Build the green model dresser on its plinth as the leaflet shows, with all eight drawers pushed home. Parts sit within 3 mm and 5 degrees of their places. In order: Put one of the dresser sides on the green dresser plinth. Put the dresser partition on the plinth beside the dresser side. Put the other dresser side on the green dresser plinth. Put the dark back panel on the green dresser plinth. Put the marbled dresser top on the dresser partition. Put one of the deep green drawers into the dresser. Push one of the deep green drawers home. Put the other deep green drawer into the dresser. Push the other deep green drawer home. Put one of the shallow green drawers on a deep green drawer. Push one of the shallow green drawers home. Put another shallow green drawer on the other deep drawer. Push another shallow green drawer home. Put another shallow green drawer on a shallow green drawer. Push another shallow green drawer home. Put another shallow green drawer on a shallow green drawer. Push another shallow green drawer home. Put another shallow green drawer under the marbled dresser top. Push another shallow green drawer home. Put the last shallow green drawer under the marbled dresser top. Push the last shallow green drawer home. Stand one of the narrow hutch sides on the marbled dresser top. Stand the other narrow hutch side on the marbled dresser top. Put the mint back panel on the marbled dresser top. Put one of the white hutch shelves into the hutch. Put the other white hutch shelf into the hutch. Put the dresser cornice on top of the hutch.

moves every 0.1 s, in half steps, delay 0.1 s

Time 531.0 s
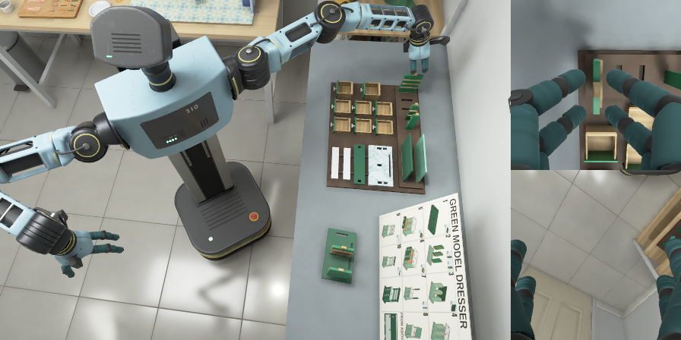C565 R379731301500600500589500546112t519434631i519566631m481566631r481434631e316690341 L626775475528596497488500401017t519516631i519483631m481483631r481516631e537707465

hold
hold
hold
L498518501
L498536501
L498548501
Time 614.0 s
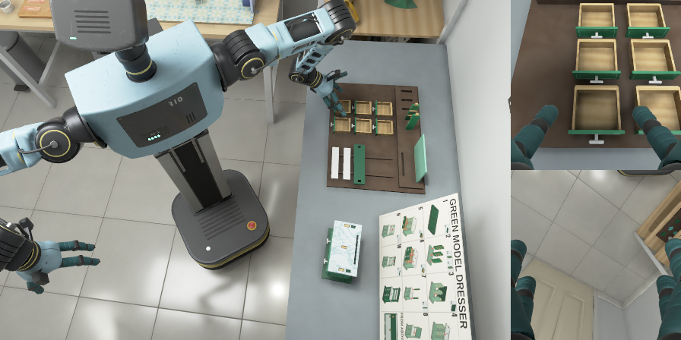C565 R377706289500600500589500546112t519434631i519566631m481566631r481434631e313665329 L561794460576565491488500401112t519592615i519408615m481456631r481543631e539688445

hold
L499500498
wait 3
L500516503
L500532506
L499544508
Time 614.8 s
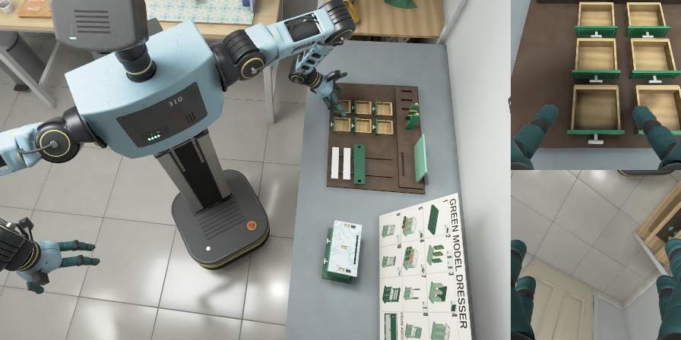C565 R377706289500600500589500546112t519434631i519566631m481566631r481434631e313665329 L561796460576565491488500401112t519592615i519408615m481456631r481543631e539688445

L500546506
L498542504e494546487
L498538501e494540487
L499524498
L500512500
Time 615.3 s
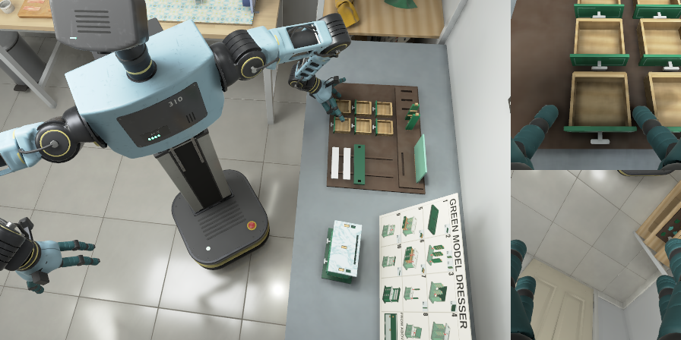C565 R377706289500600500589500546112t519434631i519566631m481566631r481434631e313665329 L561805461576564491488500401112t519592615i519408615m481456631r481543631e537698443

hold
hold
hold
Lm500517500r500484500
hold
Lm500516500r500485500
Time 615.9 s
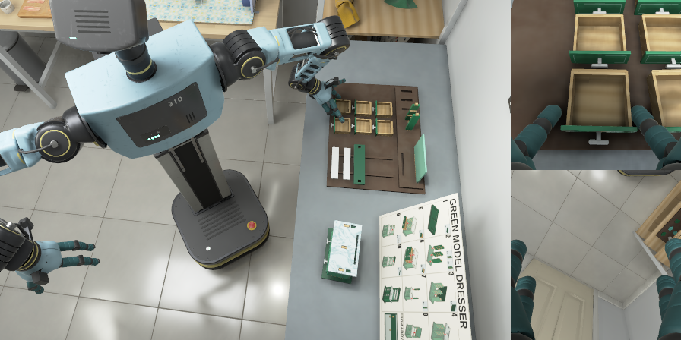C565 R377706289500600500589500546112t519434631i519566631m481566631r481434631e313665329 L561806461576565491488500401112t519592615i519408615m481463632r481537631e537700443

Lm500517499r500485500
Lm500518498r500484499
Lm500517497
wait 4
L500480500
L499460498
L496438483
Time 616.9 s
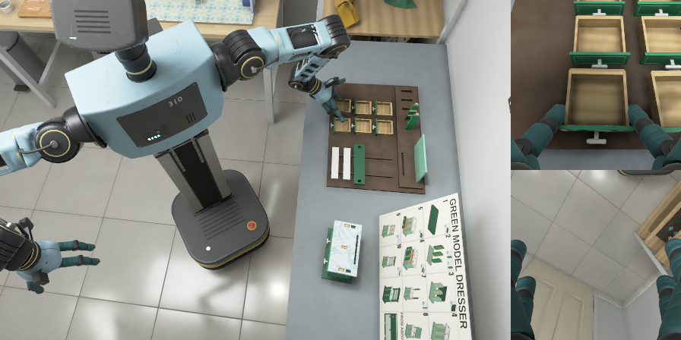C565 R377706289500600500589500546112t519434631i519566631m481566631r481434631e313665329 L561804461576565491488500401112t519592615i519408615m481466632r481536633e537699443

L489430462
L479446426499502498500
L469470397
L465490377497504500500
L464498370
